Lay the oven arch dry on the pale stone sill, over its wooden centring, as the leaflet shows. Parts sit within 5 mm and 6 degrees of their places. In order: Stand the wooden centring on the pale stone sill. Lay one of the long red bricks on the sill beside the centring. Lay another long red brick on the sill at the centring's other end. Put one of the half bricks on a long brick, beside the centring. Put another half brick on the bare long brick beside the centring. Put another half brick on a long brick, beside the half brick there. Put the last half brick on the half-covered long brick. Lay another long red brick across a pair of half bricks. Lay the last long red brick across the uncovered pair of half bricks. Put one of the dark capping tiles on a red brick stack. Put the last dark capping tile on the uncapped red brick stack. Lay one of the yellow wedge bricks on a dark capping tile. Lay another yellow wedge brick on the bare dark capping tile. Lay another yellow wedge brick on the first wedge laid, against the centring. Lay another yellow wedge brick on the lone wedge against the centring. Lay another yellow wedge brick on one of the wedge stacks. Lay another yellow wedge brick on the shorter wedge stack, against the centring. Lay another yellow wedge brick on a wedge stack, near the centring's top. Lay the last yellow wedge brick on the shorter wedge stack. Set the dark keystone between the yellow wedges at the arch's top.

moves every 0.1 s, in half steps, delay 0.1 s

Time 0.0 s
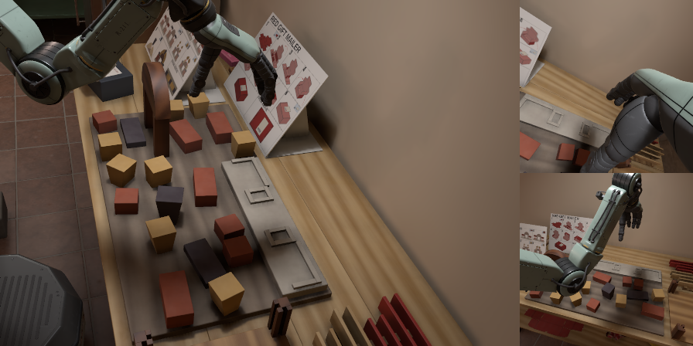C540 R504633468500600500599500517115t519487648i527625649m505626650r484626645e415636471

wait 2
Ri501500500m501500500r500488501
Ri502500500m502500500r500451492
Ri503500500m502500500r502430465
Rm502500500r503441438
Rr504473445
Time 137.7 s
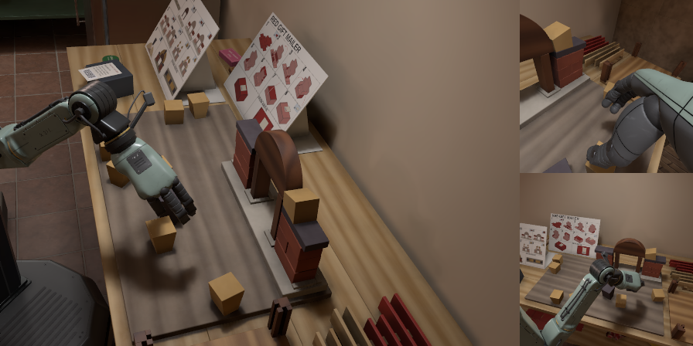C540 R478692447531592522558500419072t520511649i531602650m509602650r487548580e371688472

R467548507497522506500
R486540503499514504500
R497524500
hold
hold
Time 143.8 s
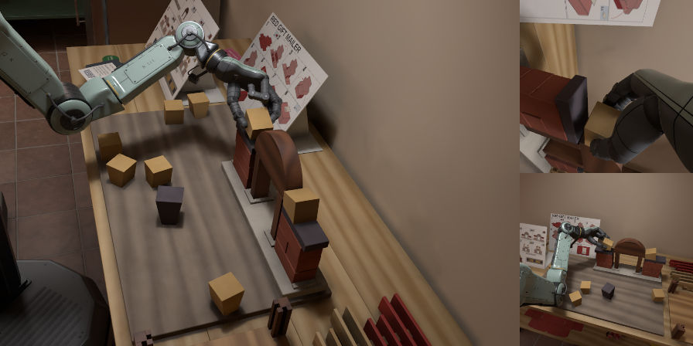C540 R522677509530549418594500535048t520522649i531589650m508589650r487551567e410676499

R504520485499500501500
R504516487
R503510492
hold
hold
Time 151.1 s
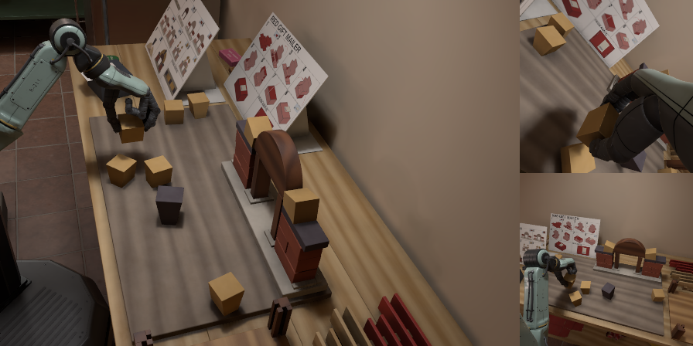C540 R446691512507598482592500538048t520521649i531588650m509588650r487550568e362688467

R559480460510502504500
R561480460513500504500
R566480456513500504500
R570478451513502504500
R576474446515502504500
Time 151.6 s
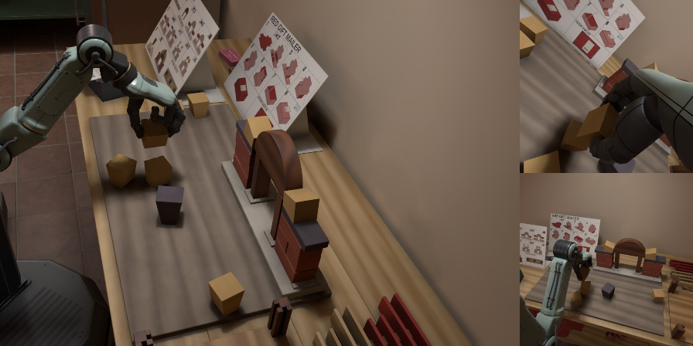C540 R463686501502600493593501538048t520521649i531588650m509588650r486552567e375688474

R581472440517502506500
R581472435517502506500
R582472432518502507500
R580470430518502507500
R580468430520502506500
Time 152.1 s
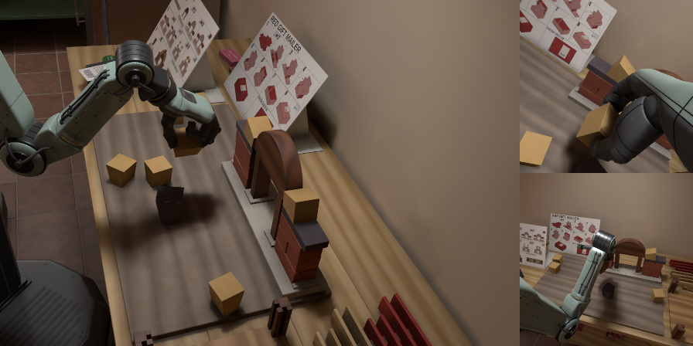C540 R484679485495599510593501537048t519521649i531588650m509588650r486552567e400683469

R579468429520502506500
R575470427520502506500
R572468425521502507500
R570468423521502507500
R566468422521502507500
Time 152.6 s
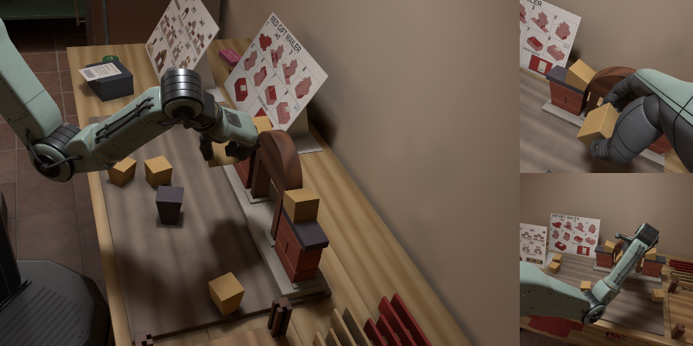C540 R506671466487595530593501536048t519521649i531588650m509588650r486552567e422671454

R560470424521502507500
R558472430520504506500
R555474438518504504500
R552480450515502504500
R549488461511502503500t503529493i498486497m499485495
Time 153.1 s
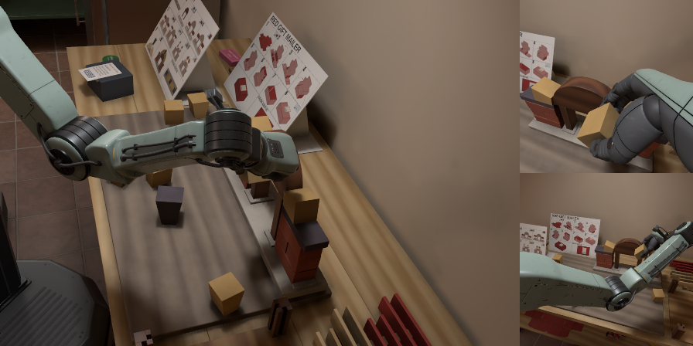C540 R522663447481585549594501535048t519521649i531588650m509588650r486552567e437654438

R547492471511502503500
R547494474511502503500
R547500485507502502500
R544508502504500501500
R545512512504500501500
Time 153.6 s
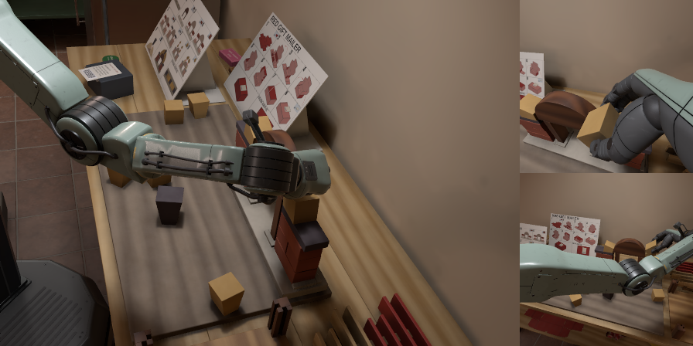C540 R536661438478578559594501534048t519521649i530588650m508588650r486552567e447636430

R544512516503502500500
R535512519
R527512522
R514508514
R504502504
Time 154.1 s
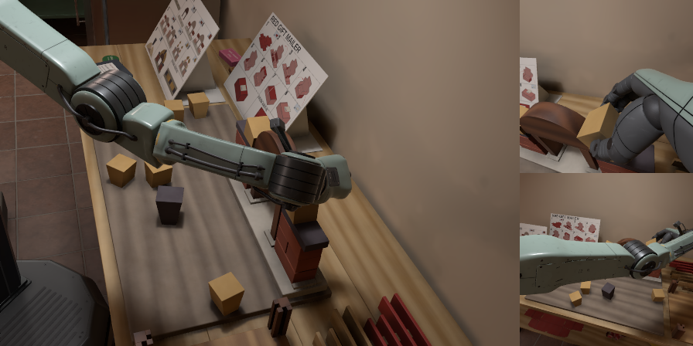C540 R546664443477576561594501534048t519521649i530588650m508588650r486552567e454623431

hold
hold
R497510503
R498522507
R498522507
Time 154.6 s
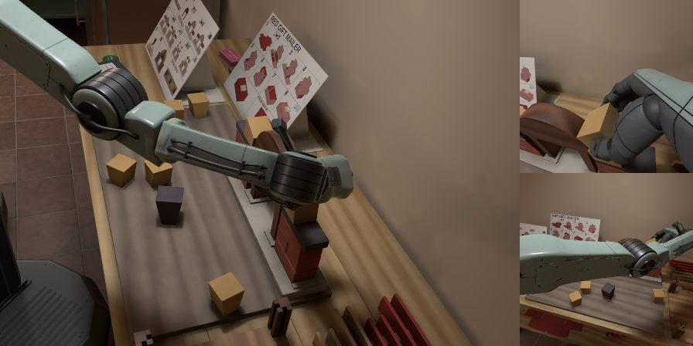C540 R546666443478577560594500534048t519521649i530588650m508588650r486552567e454624431

R497516506
hold
R499500501
hold
hold
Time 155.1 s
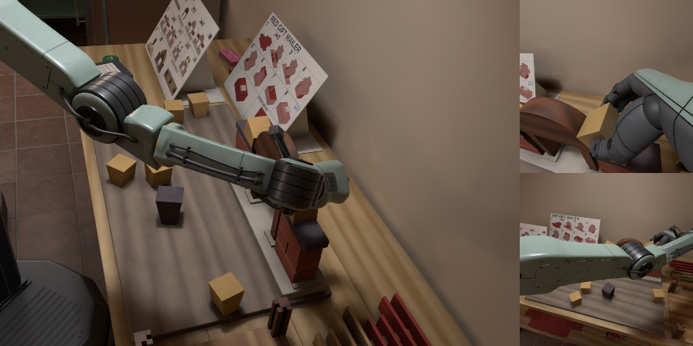C540 R546670445478577560594500534048t520521649i530588650m508588650r486552567e454626432

R500502500t501515498i500493499m500492498
Rt501500500i500499500m500499500
Rt500499500i500501500m500501500
hold
Rt499500500i500501500m500501500
Ri500501500m500501500
Rt500496500i500506500m500505500r500500501
Rt500493500i500508500m500509500r500498505
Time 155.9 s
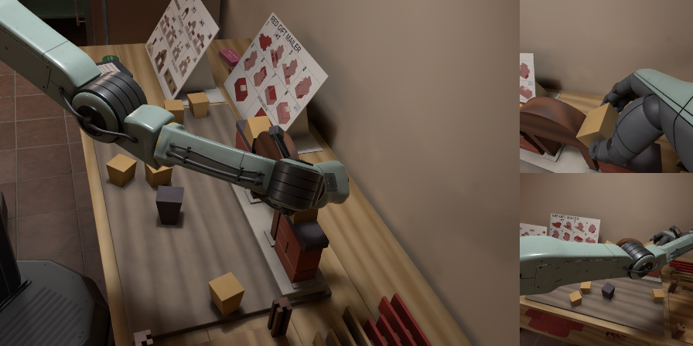C540 R546670445478577560594500534053t520518649i531590650m508590650r486552567e454626432

Rt500492500i500510500m500510500r500499506
Rt500496500i500506500r500499506
Rr501499506
Rr501498505
Rr501498504
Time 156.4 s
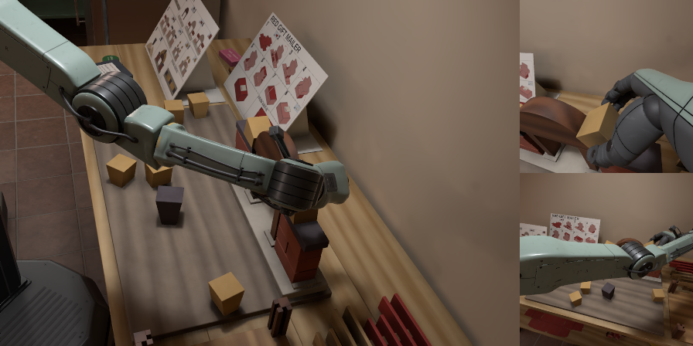C540 R546670445478576560594500534071t519510649i531601650m508601650r486550575e454626432

hold
Rr500500502
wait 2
R500478500
R500454500
R496428501
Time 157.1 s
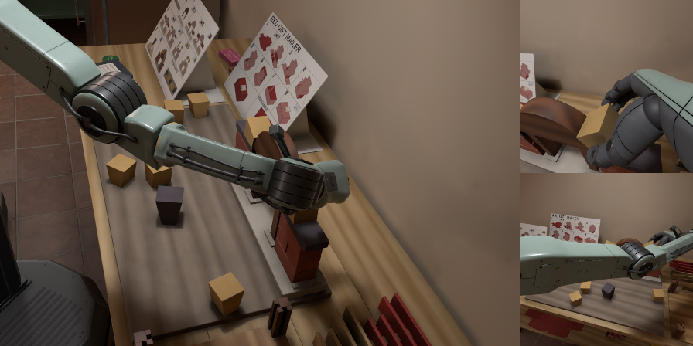C540 R546668445478576561594501534071t519510649i531601650m508601650r487549580e454626432

R490414507500498500500i500501500m500501500
R479426515499498499500
R467448524496496499500
R461462529
R453474535497496500500
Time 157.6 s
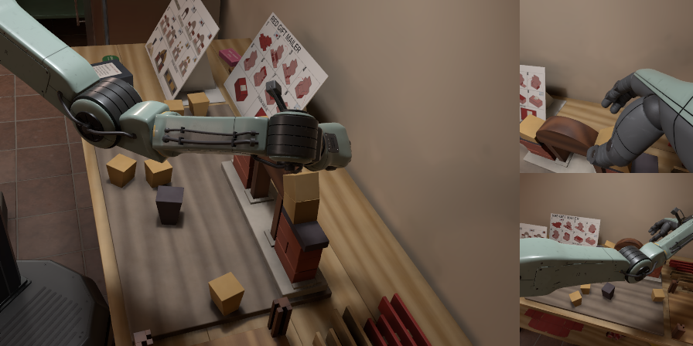C540 R542649448478578558594500535072t519510649i531601650m508602650r487549580e452631434

R443494542496494499500
R437506544493492498500
R430518549493492498500
R423528556493492498500
R419538560493492498500
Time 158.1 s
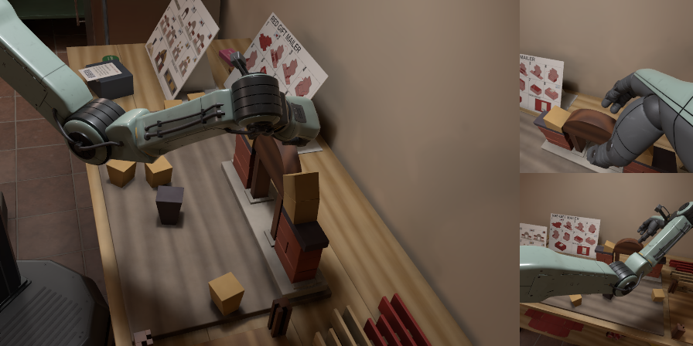C540 R526648459478582552592500539072t519510649i531602650m508602650r487549580e444647441

R417542558492490497500
R419548557492490497500
R421554557493492498500
R423558556494492497500
R424560554494492497500
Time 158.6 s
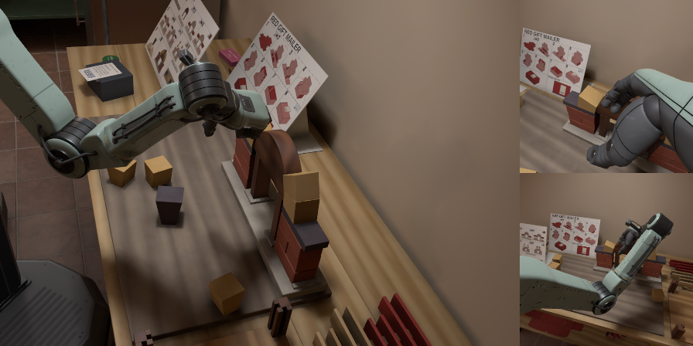C540 R503660474478587544589500545072t519510649i531602650m508602650r487549580e428667452

R427562551493492498500
R429564550493492498500
R429566550493492496500
R429568550493492496500
R430568549494494497500
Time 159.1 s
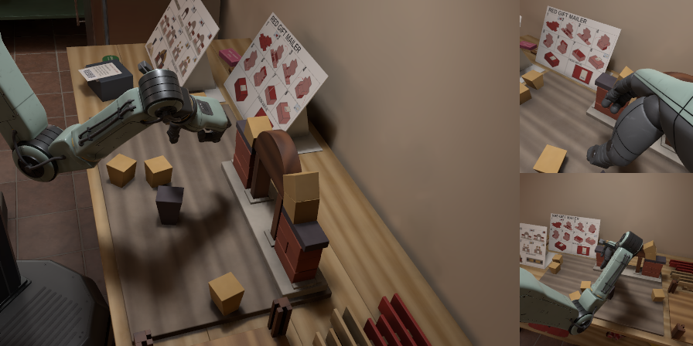C540 R483677488479591536586500551072t519510649i531602650m508602650r487549580e406681463

R431568547494494497500
R437568544494494497500
R446568539494494497500
R464558526
R481544512499498499500
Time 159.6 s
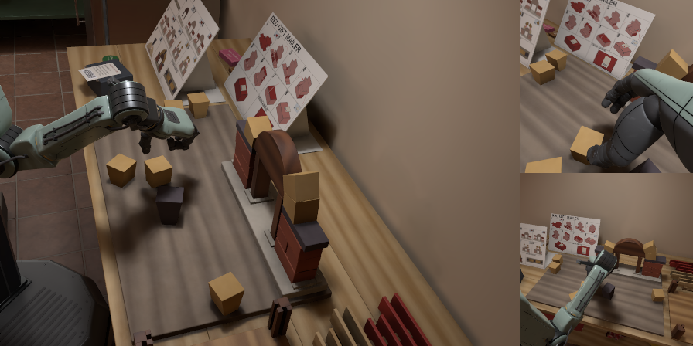C540 R465696500480594529583500556072t519510649i531602650m508602650r487549580e381688471

R494526503
hold
hold
hold
R500516500
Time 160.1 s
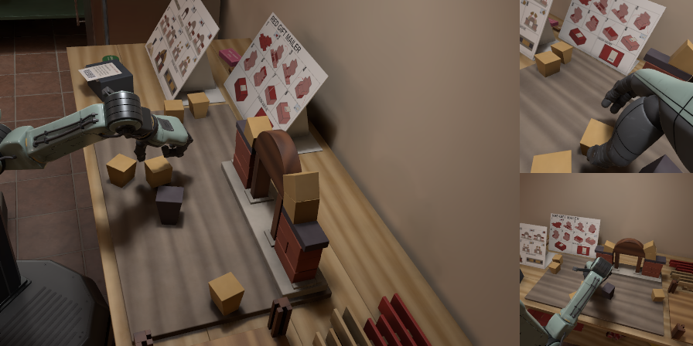C540 R463703502481594528582500557072t519510649i531602650m508602650r487549580e375688472

R500536500
R500552500
R500556500t500502500i500499500m500498500
R500548500t500505500i500496500m500495500
R500536500m500495500
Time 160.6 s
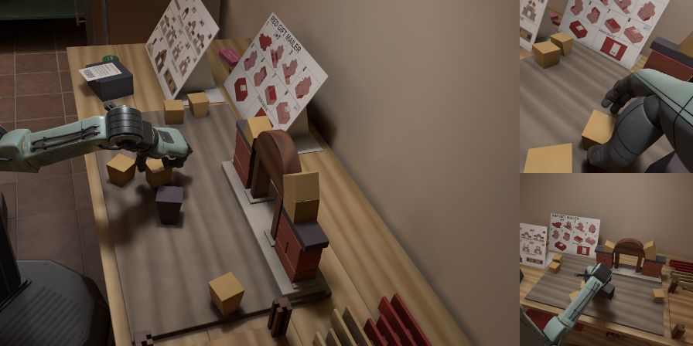C540 R463713502480594528582500557072t520511649i531602650m508602650r487549580e371688472

R500520500t500505500i500495500m500494500
Rt500504500i500495500m500494500
Rt500504500i500495500m500494500
Rt500504500i500495500m500494500
Rt500504500i500494500m500494500
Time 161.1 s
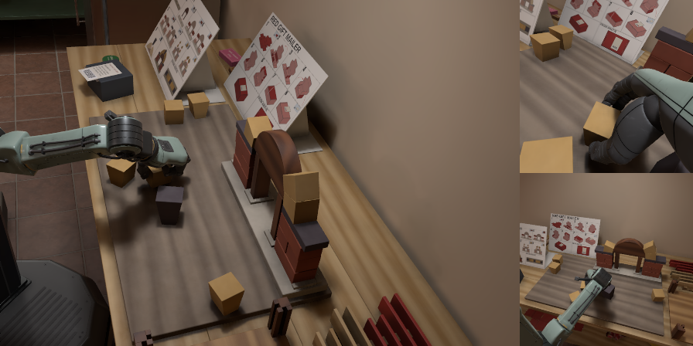C540 R463718502481594528583500556056t520518649i531594650m508592650r487549580e369688472

Rt500504500i500494500m500499500
Rt500499500i500494500m500500499
Rt500510499i499496499m500494498r500500498
R500496500t501521497i499491498m499488497r500500496
R501480499t502530493i498487497m499485496
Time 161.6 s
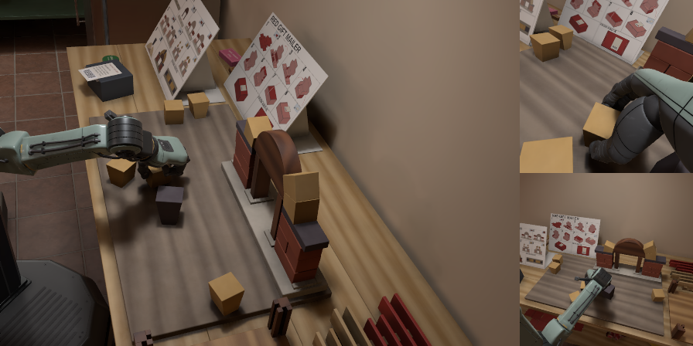C540 R463718502481594528583500556051t519519649i531589650m508589650r487549580e369688472

R506458500497502497500r500500496
R523436500490504493500t503530493i499485497m500485496r500500497
R538418502482504490500r500500497
R552414502475506486500r500500497
R561416502472508483500
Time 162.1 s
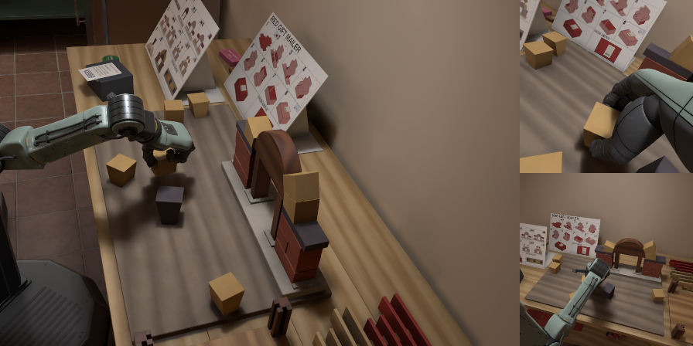C540 R468705502486597521584500554048t520521649i531588650m508588650r487549574e376688472

R564418502471508481500m499484495r500501497
R564418502469508483500
R564418502469508483500r500501497
R564418502469508483500
R564420502468508484500r499501498
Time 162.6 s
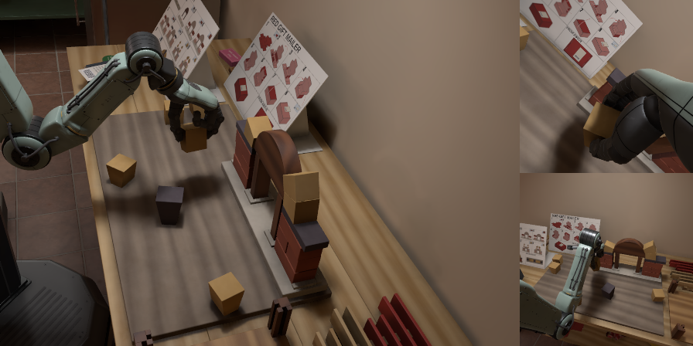C540 R486683501503600493588501547048t520521649i531588650m508588650r487550570e399684477

R564420502468508484500
R565424504468506484500
R565432504468506484500
R571448507468508484500
R573468509466508485500
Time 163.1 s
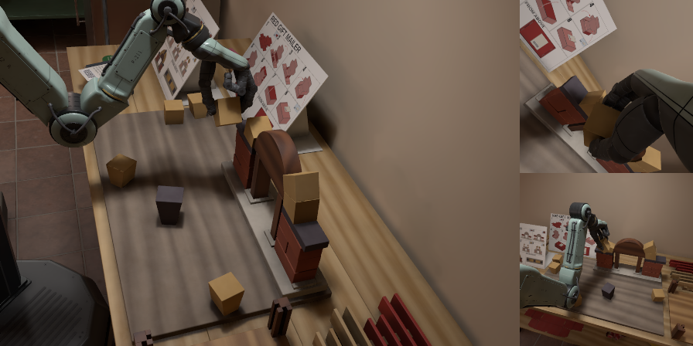C540 R505661500516592463591501541048t520521649i531588650m508588650r486551568e419674489

R571502515470506487500
R566530519476504490500
R548540515485502493500
R527534510492500494500
R511520506
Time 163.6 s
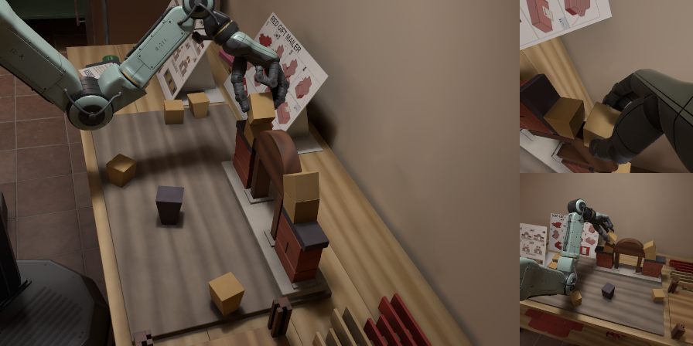C540 R523662503521578441594501534048t521521649i531588650m508588650r486551568e424669496

R501508501499500499500
R499502499
Rt500530493r500501500
hold
hold
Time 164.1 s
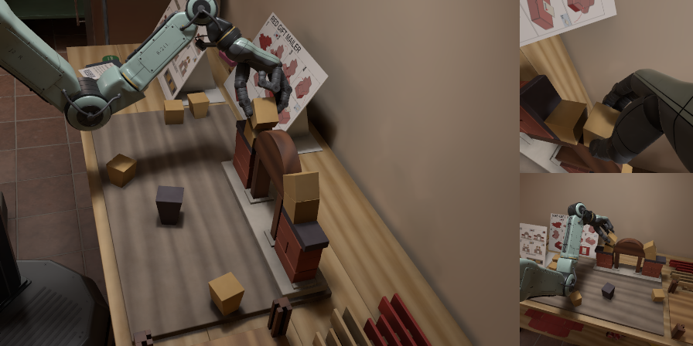C540 R524665504522577440594500534048t520520649i531588650m508588650r486551568e423669497

R501510496
R502520493
R502522493
R502516493500498500500
R500510497
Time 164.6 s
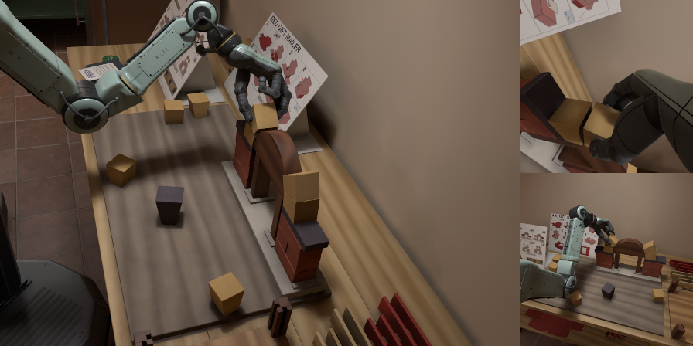C540 R525668503521577440594500534048t520521649i531588650m508588650r486552568e421671495

hold
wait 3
R499500499t500515498i499493499m500492498
Rt501500500i500499500m500499500
Rt500499500i500501500m500501500
hold
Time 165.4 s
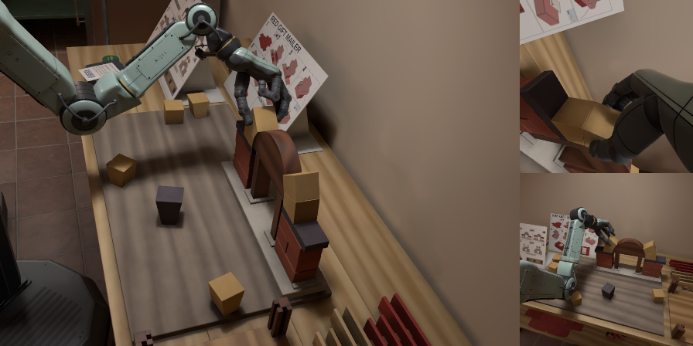C540 R525670502522577440594500535051t520518649i531589650m508588650r486552568e420671495

Rt499500500i500501500m500501500
Ri500501500m500501500
Rt500496500i500505500m500505500r500500501
Rt500493500i500509500m500509500r500498505
Rt500492500i500510500m500510500r501497508
Rt500496500r501497508
Rr500499506
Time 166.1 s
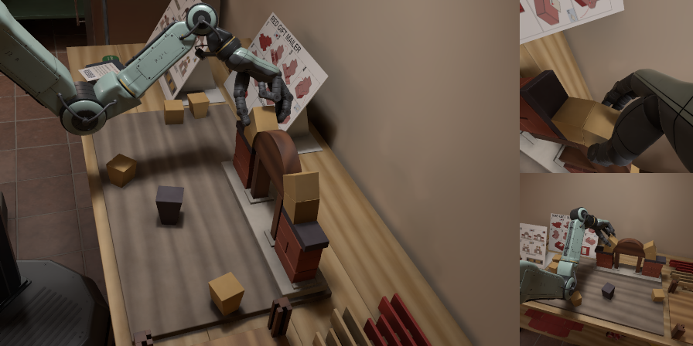C540 R525670502522577440594501535067t520512649i531598650m508598650r486550572e421671495

Rt500501500r500500504
R500500500
hold
Rr500500501
R500500500
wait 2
R496484513
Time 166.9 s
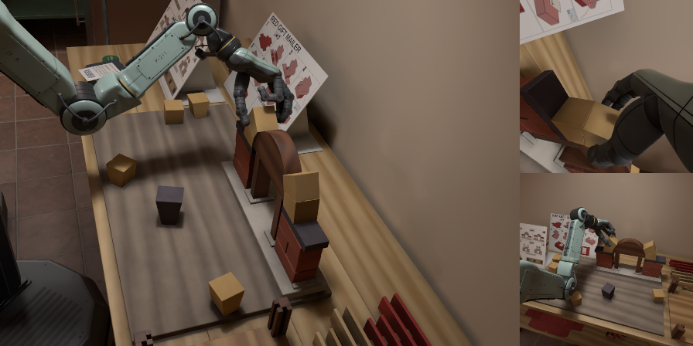C540 R525670502522577440594501535071t520511649i531601650m508601650r487549580e421671495

R488468525
R474454539501498501500
R457450545506494503500t500499500i500501500m500501500
R432468533514486506500
R411498512521480510500
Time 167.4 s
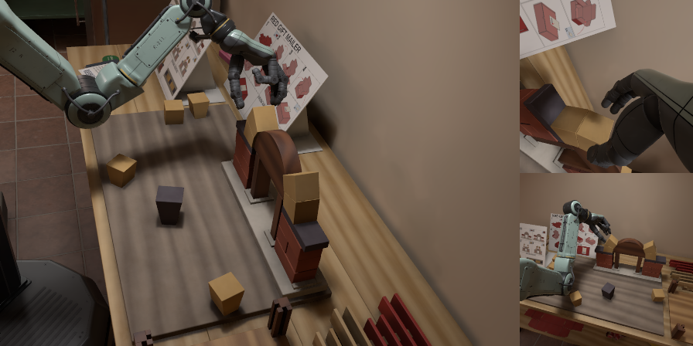C540 R519661510523578442593500537071t520511649i531601650m508601650r487549580e422669499

R404524493524478513500
R405538483525478514500
R410546479525478517500
R413548479524476519500
R411550478521476519500
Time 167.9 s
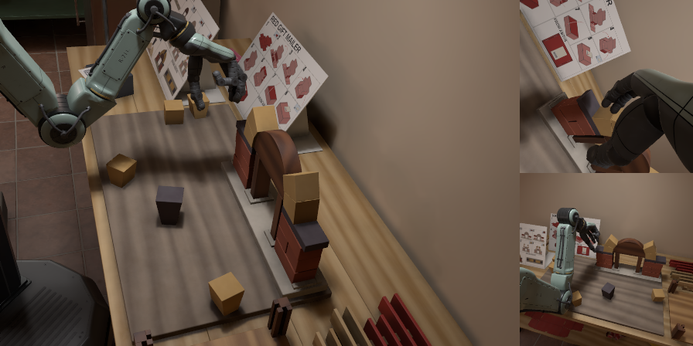C540 R494667510524591465583500556072t520510649i531602650m508602650r487549580e408679489

R410550476521476519500
R410550479521478521500
R411550480519478523500
R413550479519476523500
R413552479519476523500
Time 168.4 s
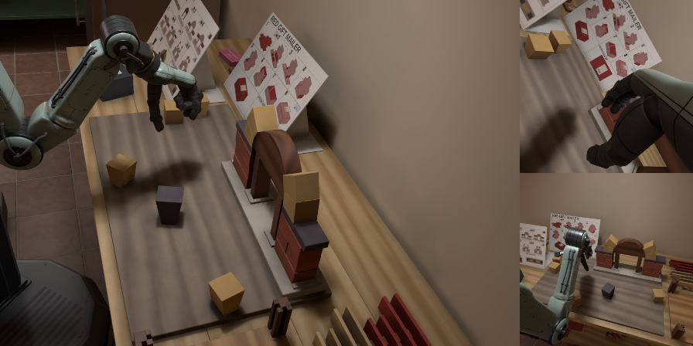C540 R470681506513598488568500573072t520510649i531602650m508602650r487549580e388686476

R413550479518476524500
R414550480515476524500
R422554483512478524500
R435554488511482523500
R461548491508486517500
